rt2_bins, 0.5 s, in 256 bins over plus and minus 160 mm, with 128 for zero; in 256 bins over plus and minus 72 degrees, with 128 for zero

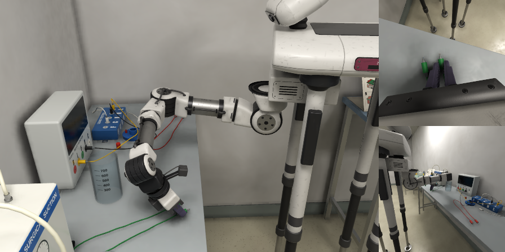R 470 328 16, -35 -35 -87, -71 71 0, 11. Base. Camera 254 1060 688, 21 -87 -45, -97 -23 -2

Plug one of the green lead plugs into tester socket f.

0 144 110 172 130 119 117 254 128 128 128
